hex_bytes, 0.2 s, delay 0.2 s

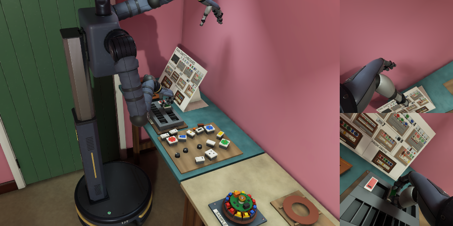R 10 971 1499, 7 100 4, 90 -8 42, 16, tips 15 31 124, 23 62 126, 6 62 125, -10 40 67, -21 39 60. L 237 482 1551, 0 100 0, -91 0 -41, 96, tips 15 12 123, 21 -106 124, 4 -106 125, -13 -107 122, -28 -104 102. Base. Camera 1853, 2 57 82, 100 -3 0

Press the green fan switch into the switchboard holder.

7FE7F9864800800800D55800800800800800800800800800800800800800800800800800800800800800000800800800800800800800800800800800800800800800800800800
